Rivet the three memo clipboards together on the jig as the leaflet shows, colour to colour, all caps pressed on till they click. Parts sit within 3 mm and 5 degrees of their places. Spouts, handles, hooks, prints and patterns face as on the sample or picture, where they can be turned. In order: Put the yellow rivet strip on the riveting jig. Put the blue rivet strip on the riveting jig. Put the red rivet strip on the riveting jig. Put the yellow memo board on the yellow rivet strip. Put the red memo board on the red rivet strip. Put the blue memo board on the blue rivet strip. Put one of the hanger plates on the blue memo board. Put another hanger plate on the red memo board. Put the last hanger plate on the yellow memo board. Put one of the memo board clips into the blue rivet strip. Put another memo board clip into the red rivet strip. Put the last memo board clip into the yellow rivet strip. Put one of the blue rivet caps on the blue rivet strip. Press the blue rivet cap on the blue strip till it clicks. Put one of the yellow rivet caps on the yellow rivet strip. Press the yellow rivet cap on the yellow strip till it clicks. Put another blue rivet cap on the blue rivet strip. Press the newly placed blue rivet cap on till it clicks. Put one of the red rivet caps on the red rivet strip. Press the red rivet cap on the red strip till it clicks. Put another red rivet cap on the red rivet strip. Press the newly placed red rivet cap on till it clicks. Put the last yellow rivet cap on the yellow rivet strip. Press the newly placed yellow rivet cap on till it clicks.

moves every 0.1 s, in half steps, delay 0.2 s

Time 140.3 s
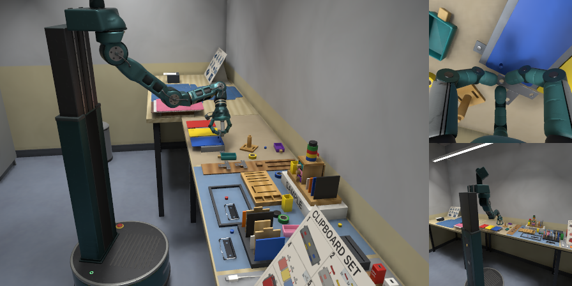C523 R512674674501600500485500599015t500486635i515508636m486508636e450619661

hold
R498518486500498500500 B500500500
R500534473500496500500
R500530476
hold
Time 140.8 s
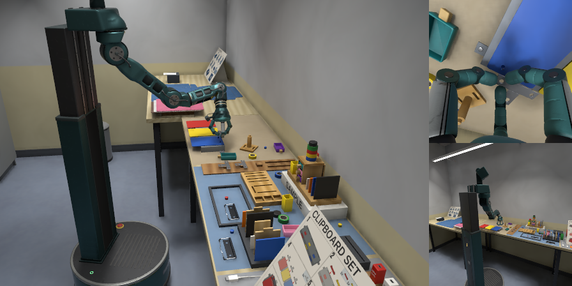C523 R511677672501600500484500599015t500486635i515508636m486508636e449621660

hold
R500500503499500498500
hold
hold
R497506508502502499500
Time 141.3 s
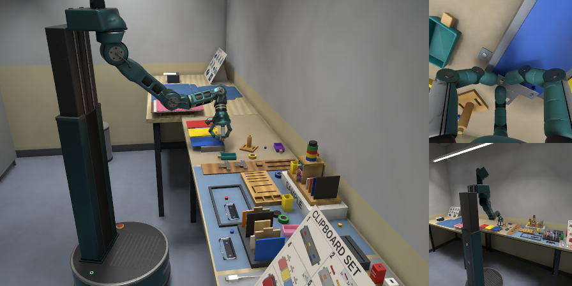C523 R512679671501600499483501599015t500486635i515508636m486508636e449621659

R490514516
R489516515502502499500
R495510507
R498508501
R500508500
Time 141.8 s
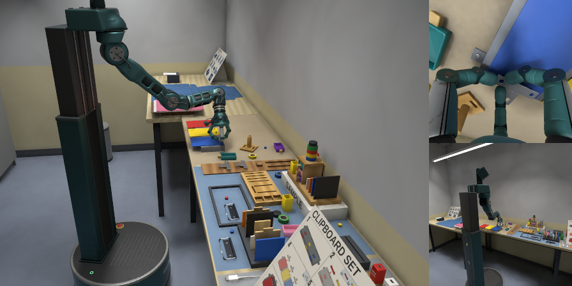C523 R510681673502600500485500599015t500486635i515508636m486508636e447622660

R500508500
R500508500
R500510500
R499512498
hold
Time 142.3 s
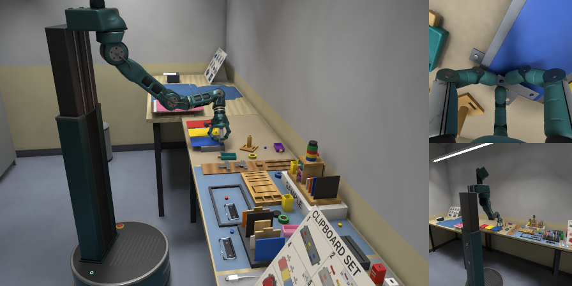C523 R510683673502600501484500599015t500486635i515508635m486508635e448622660

hold
R499500498
hold
hold
hold
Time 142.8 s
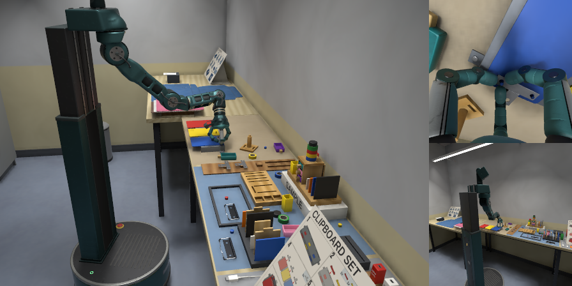C523 R510684673502600501485500599015t500486635i514508636m486508636e448622660

hold
R500498500t500498501i499499499m502499499
Rt500494501i503502500m497502500
Rt500491502i506504501m494504501
Rt500492501i507504501m493504501
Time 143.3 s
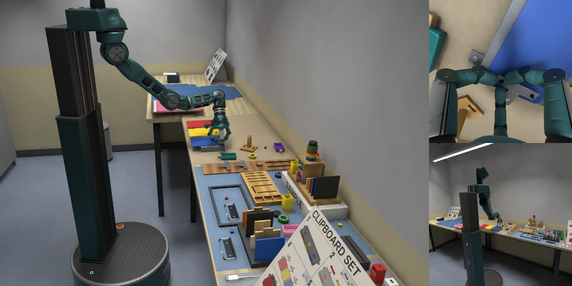C523 R510684673502600500485500599017t500483635i515509635m485509636e448622660

hold
Ri502501500m498501500
R500498500
R500494500
R499488498
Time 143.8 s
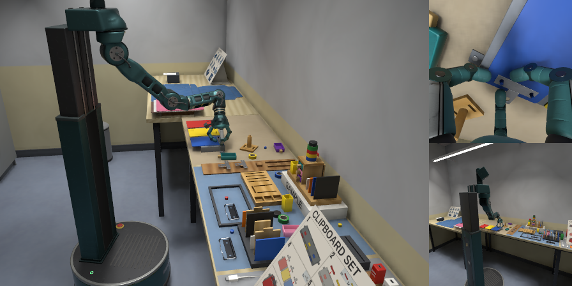C523 R510684673502600500484500599033t500475636i521512636m479512637e448622660

R496480493498496501500
R494474484500490503500
R489476472500480503500
R484482461498472501500
R479490449497466503500
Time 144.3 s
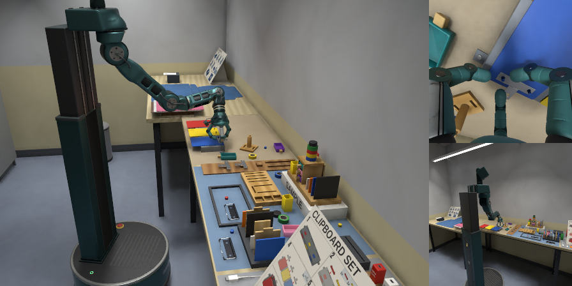C523 R509679670501600500477500597033t500475636i521512636m479512637e445625658

R475498445497462503500
R472506444497460503500
R470508444497460503500
R470508444496460501500
R468508443496460501500
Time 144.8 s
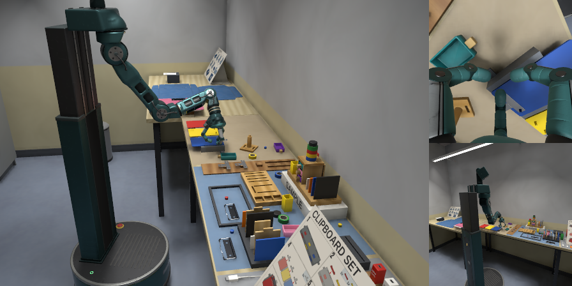C523 R502679655499600498443501582033t500475636i521512636m479512637e434635649

R468508443496460501500
R465506442494460502500
R464506444494460502500
R465506445494462500500
R466506450494464500500
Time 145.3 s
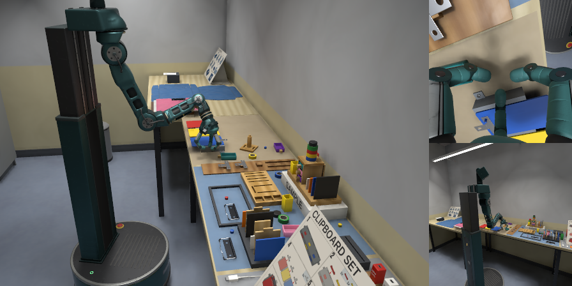C523 R494680641499600493420503560033t500475636i521512636m479512637e419642639

R469506455494470500500
R477504467496478501500
R484502479497486500500
R494502490497492500500
hold
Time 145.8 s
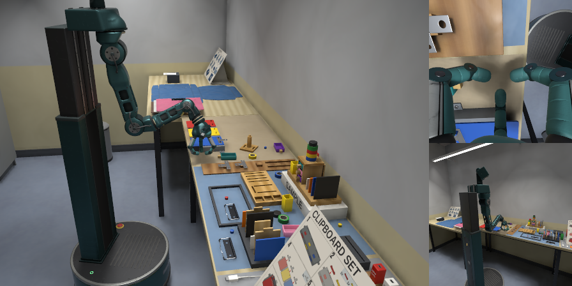C523 R487681631501599489408505538033t500475636i521512636m479512637e408645635

R500500500500500500500
hold
B501500500
B508500500
B520500500
B535500500
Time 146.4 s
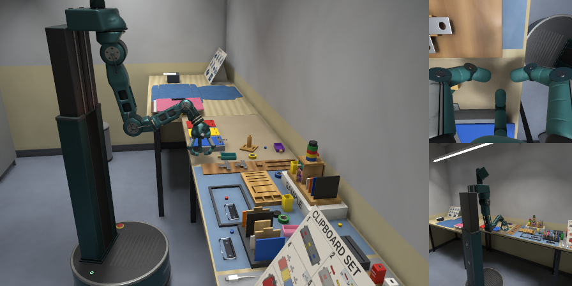C523 R487681630502599489407506537033t500475636i521512636m479512637e408645635

B548500500
B557500501
B562500501
B562500500
B558500500
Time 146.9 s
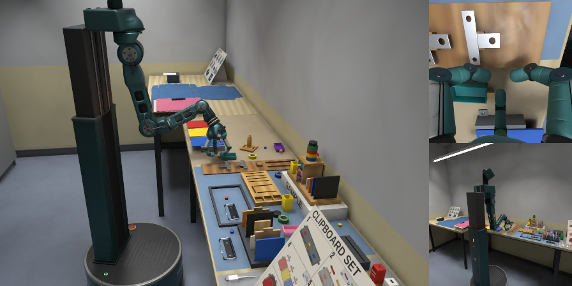C523 R513681627502599489407506537033t500475636i521512636m479512637e433645632

B551500500
B541500500
B527500500
B513500500
B502500505
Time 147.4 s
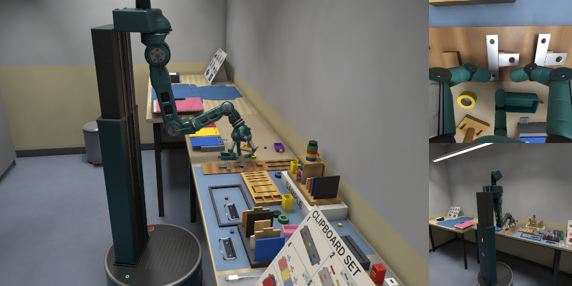C523 R538682624501599489407505537033t500475636i521512636m479512637e457645629

B499500511
B499500513
hold
hold
hold
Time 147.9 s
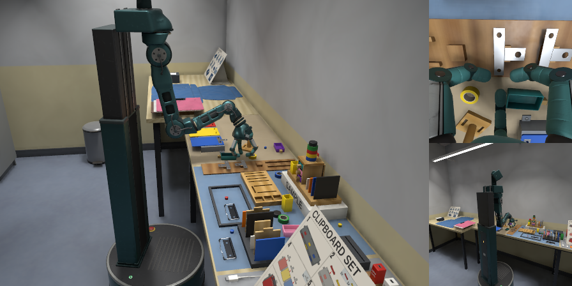C523 R537681628502599489406506535033t500475636i521512636m479512637e457645629

hold
hold
hold
hold
R502520499500502500500
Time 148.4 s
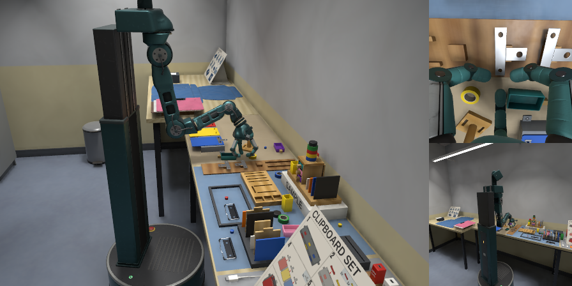C523 R537681627502599489406506535033t500475636i521512636m479512637e457645629

R503536497
R500538497501502502500
R500530500
R500518500
hold
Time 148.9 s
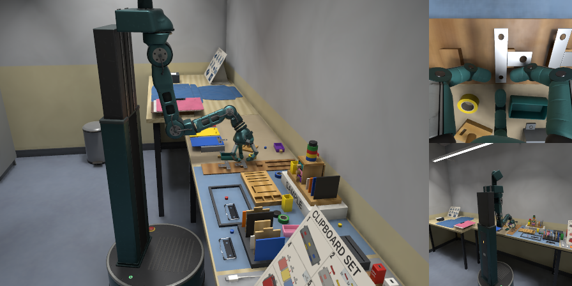C523 R537689627501599490407505536033t500475636i521512636m479512637e456646629

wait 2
Rt500506500i495497500m505497500
Rt500512500i491495500m510494500
Rt500506500i495497500m505497500
Rt500502499i497498498m503498498
Rt500502498i496498497m503498497
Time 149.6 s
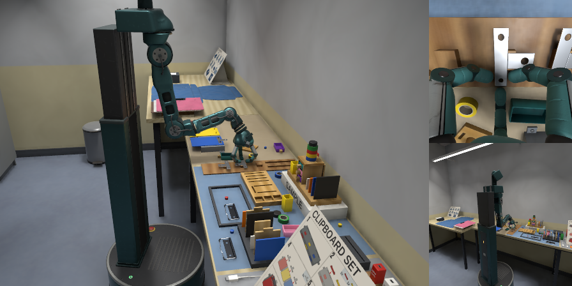C523 R537689627501599490407505536017t500484637i516509637m486508637e456646629

hold
R500498500
R500494500
R501486502
R501476502
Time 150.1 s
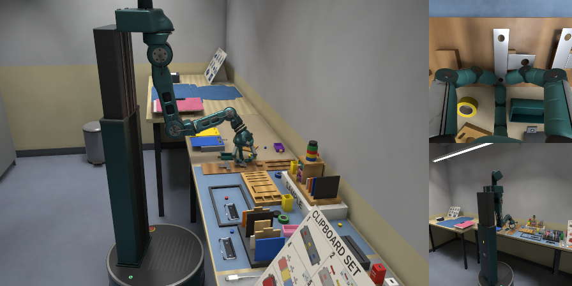C523 R537689627501599490407505536015t500484636i515509636m488507634e456646629

R500476500
hold
R499496498
hold
hold
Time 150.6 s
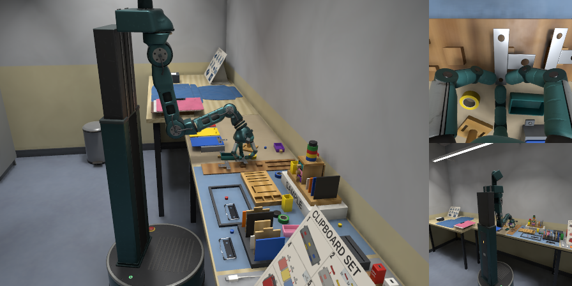C523 R537684627501599490407505536015t500484636i515509636m488507634e457646629

R501498504503502500500
R501494510506506501500
R498490523510512502500
R497488534514516504500
R497488547519522505500
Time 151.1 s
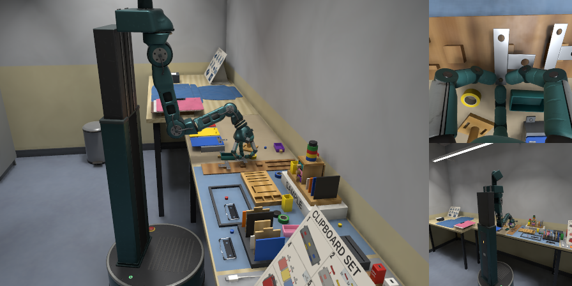C523 R537683630500600495409502542015t500484636i515509636m488507634e458645630

R496486555522528505500
R496486558524530506500i497498499m502498499
R498484557525530508500
R496484558525530508500
R499482558524530506500m502498498
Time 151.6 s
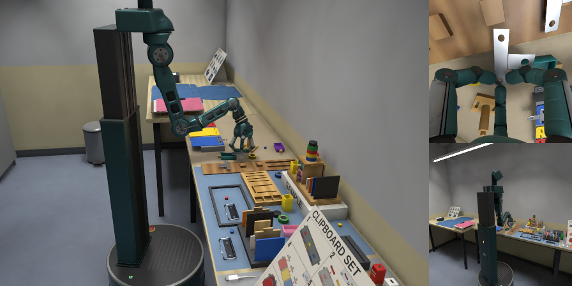C523 R536680644496599514421489560015t500484636i515509636m488507635e464644632

R499482558524530506500m502498498
R499482558524530506500m502498498
R501482557524532506500m502498498
R502484558521532506500m502498498
R503484557521532506500
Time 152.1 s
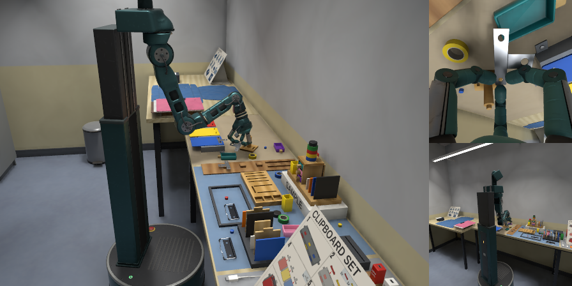C523 R536675659498594535441471575015t500484636i515509636m488507635e469643635

R503486557521532506500
R504488554521534506500
R504490554518534506500
R502494553518534506500
R502496556518534506500
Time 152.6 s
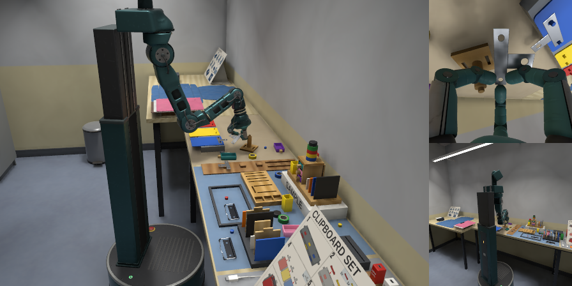C523 R537672675506586550467454583015t500484636i515509636m488507635e472641638

R502500553518534506500
R502502553518534506500
R501504551515534506500
R500504550515536506500i498498498m502497497
R498504548515536506500t500502499i498498498m502497497
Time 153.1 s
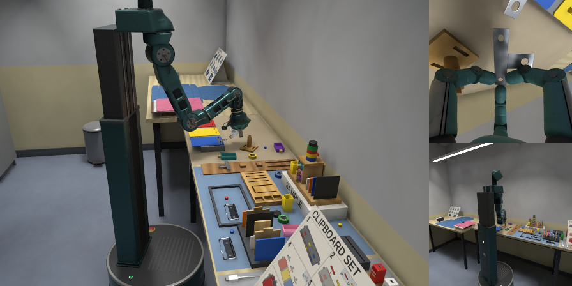C523 R538672690521578559498440580015t500484636i515509636m488507635e471641641

R497506547514536507500i498498498m502497497
R497508547514536507500t500503499i497497498m501499500
R496506545512536508500
R493506542512536508500
R492504543512536511500
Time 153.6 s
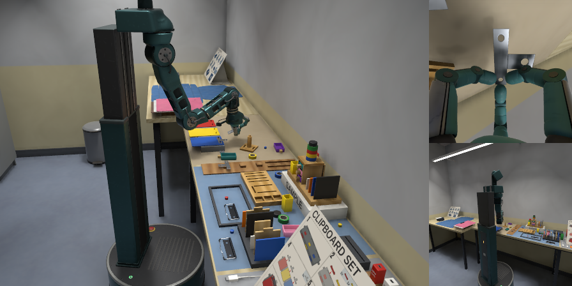C523 R537673702536573559527432568014t500484636i515509636m489506633e470641645

R489504540510536512500i497497498
R489502540510536512500i497497498
R485502538509536514500i497497498
R485500538507536515500i497497498
R484498537506534516500i497497498
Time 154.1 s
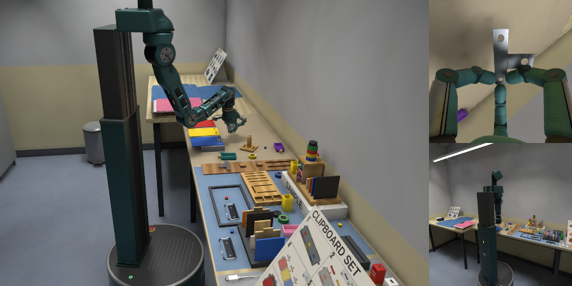C523 R535674713546572552554431548014t500484636i515509636m489506634e470640649

R481500537506534516500i497497498
R480498535504534517500i497497498
R479498534503534519500i497497498
R476498533501532520500i497497498
R473500533501532523500i497497498
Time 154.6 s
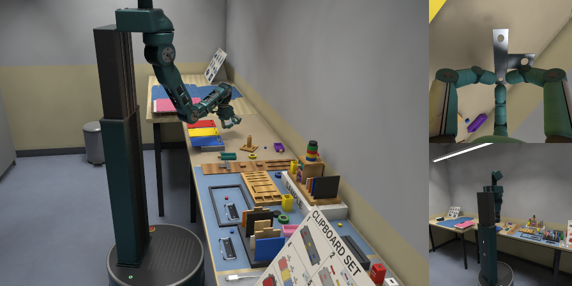C523 R530674721549577541574439528014t500484636i515509636m489506634e471637656

R473498533499532524500i497497498
R472500532496530524500
R470502530495528525500
R469502528495528525500
R469502528492528525500
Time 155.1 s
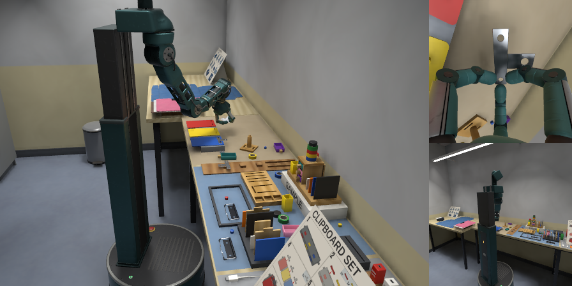C523 R522674729541587526590456506014t500484636i515509636m489506634e474631665

R468504527491528526500
R468504524492528528500i497497498
R468506521492526528500i497497498
R467506520491524526500i497497498
R467506517489524527500i497497498
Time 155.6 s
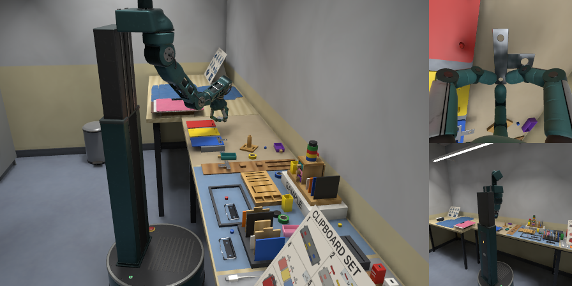C523 R513676736521597509597480483014t500484636i515509636m489506634e478624674

R467504514489524525500i497497498
R473502512491520520500i497497498
R481502508494514515500i497497498
R488502505496510511500i497497498
Ri497497498
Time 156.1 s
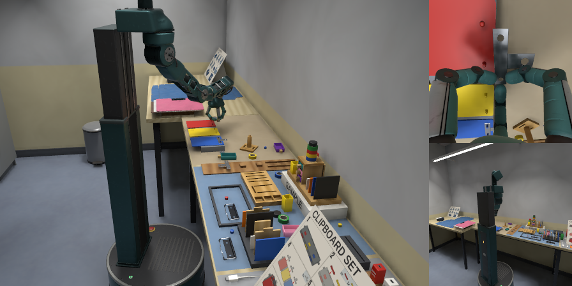C523 R506677739505600499595495468014t500484636i515509637m489506634e481617680

R498500501i497497498
Ri497497498
Ri497497498
R497500500i497497498
R488506502501502502500i497497498
R480512504i497497498
R475514505501502502500i497497498
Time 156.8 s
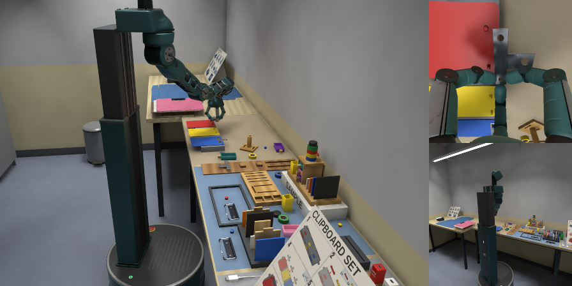C523 R504678739502600498594497466014t500484636i515509637m489506634e481617680

R475514505500502500500i497497498
R483510504i497497498
R494508502i497497497
R500508500i497497497
R502508499i497497498
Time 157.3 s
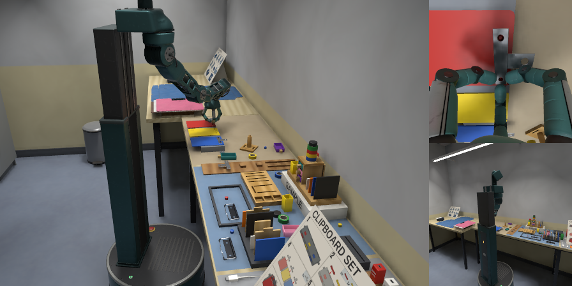C523 R499681740502600498593498464014t500484636i515509637m489506634e479619680

R502508499i497497498
R500510500i497497498
R500508500i497497498
R500506500i497496498
R500504500i497496498
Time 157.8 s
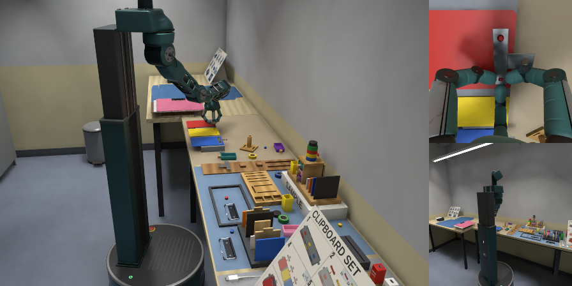C523 R499683740502600498593498464014t500484636i515509636m489506634e479619680

Ri497496498
Ri497496498
Ri497496497
Rt500502499i498497498
Rt500501499i499499499
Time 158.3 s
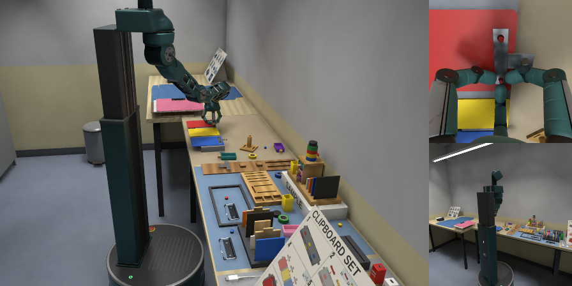C523 R499684740502600498593498464014t500484636i515509637m489506634e479619680

R500498500t500499500i501500500
Rt500498500i501501500m499501500
Rt500497500i502501500m498501500
Rt500497500i503502500m497502500
Rt500494500i505503500m494503501
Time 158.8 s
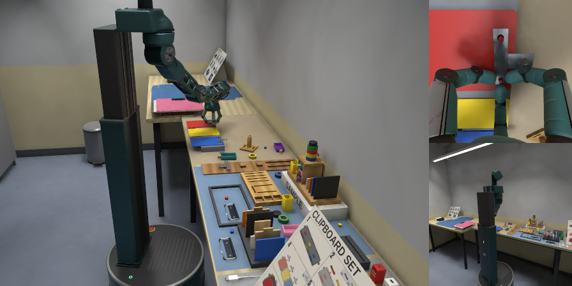C523 R499684740502600498593498464016t500482636i516509637m488507634e479619680

Rt500494500i505503500m493504502
Rm494504502
Ri501501500
Rm497502501
R500494500
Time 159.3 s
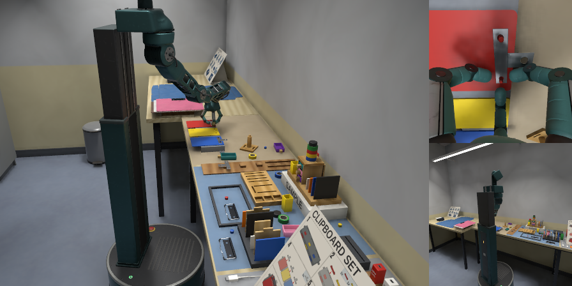C523 R499684740502600498593498464031t500476636i521512637m481511635e479619680

R500488500
R499482498503498497500
R499478496505496493500
R499478490507490486500
R498480486509484480500
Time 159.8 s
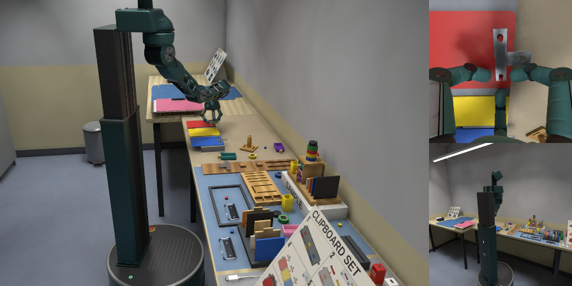C523 R499681740503600500594497465032t500475636i521512637m479512636e477621678

R496486477511480475500
R500490472514478473500
R502492465515478472500
R505492459514478470500
R507492452511478470500
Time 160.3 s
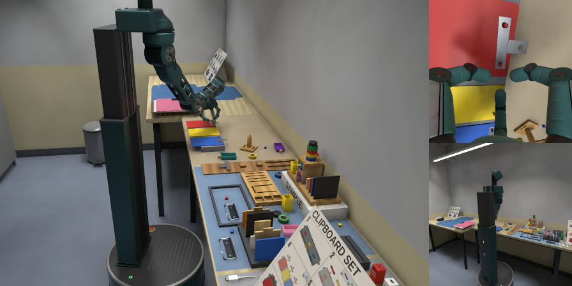C523 R500677735522597512596481479032t500475636i521512637m479512636e469632668

R509492448511478470500
R512494443511478470500
R514494439510478471500
R516492435507476471500
R516492429504476471500
